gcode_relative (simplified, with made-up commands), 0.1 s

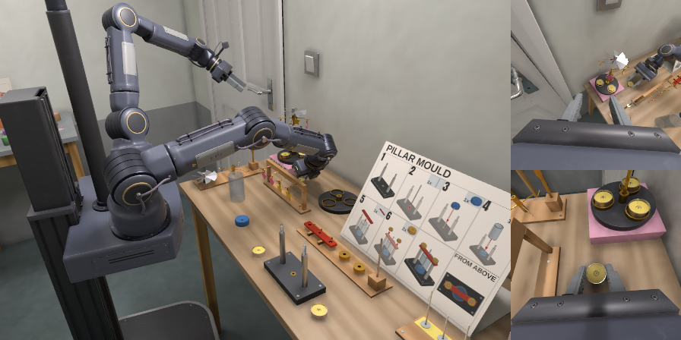R 625 94 23, -12 63 -77, 98 18 0, 37. L 508 396 308, 68 -32 -66, -43 -90 0, 50. Camera 123 -1080 699, 24 86 -45, 95 -30 -6

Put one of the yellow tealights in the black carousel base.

T1 G91 G1 X1.8 Y-1.7 Z4.9 A0.2 B-0.1 C-0.2 S33.3
